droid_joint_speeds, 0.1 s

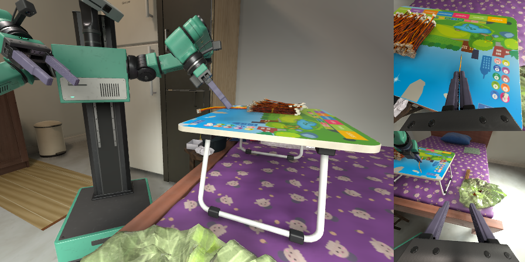R joints 46 42 -24 118 -107 76 -1, 459 -19 850, 50 65 -57, 79 -61 0, 50. L joints -49 108 57 105 -117 96 91, 459 404 783, 28 59 -76, 90 -43 0, 2. Torso joints 493. Camera 962 119 835, -91 33 -23, 34 94 0

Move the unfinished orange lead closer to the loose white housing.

[0.02, -0.01, 0.00, 0.00, 0.00, 0.01, 0.01, 0.37, 0.07, 0.96, -0.41, -0.44, 0.68, 0.13, 1.00, 1.00, -0.004]
